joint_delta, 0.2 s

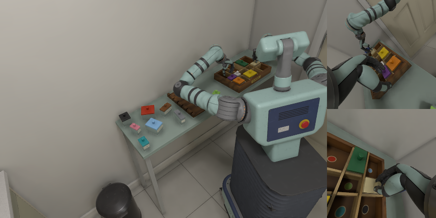R joints 73 50 -36 87 83 -107 81, 654 -219 77, -9 3 -100, 99 -12 -9, 7, tips 13 29 104, 20 49 105, 5 48 105. L joints 81 52 -41 109 114 -91 28, 506 57 143, 0 0 -100, -36 93 0, 35, tips 13 -15 104, 20 -63 105, 6 -63 105. Torso joints 152. Base. Camera -584 588 978, 73 -6 -68, -20 -97 -13

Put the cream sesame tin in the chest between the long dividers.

R499501501499500502498493t500504499i499497500m499498500 L496505505498525491467501t500500500i500500500
